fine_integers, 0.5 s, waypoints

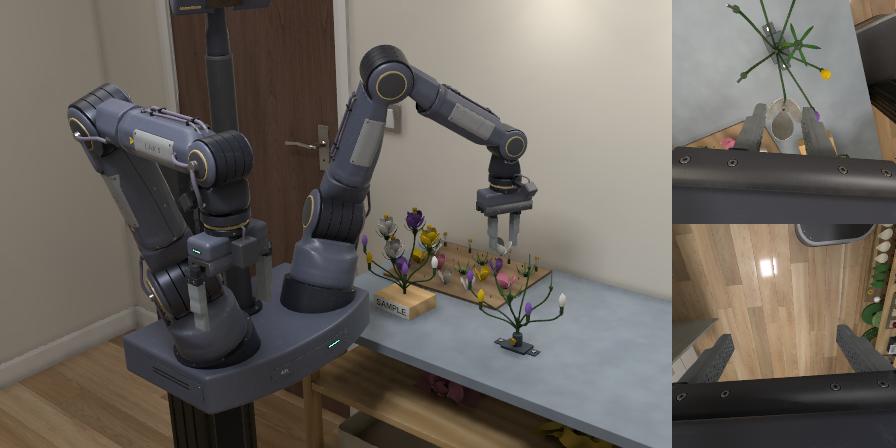R 359 -338 415, 0 0 -100, 0 100 0, 110. L 322 457 245, 0 0 -100, -49 -87 0, 37. Base. Camera 1239 -1063 973, -63 68 -36, 74 67 -4
35887,-33772,41534,-21,-31399,-15,11000,32155,45671,24476,-30382,7964,37,3715,0,0,0

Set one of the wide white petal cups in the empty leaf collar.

35876,-33802,41524,-22,-31409,-26,11000,37246,41178,21486,-30406,7994,-19,3610,12,-16,1
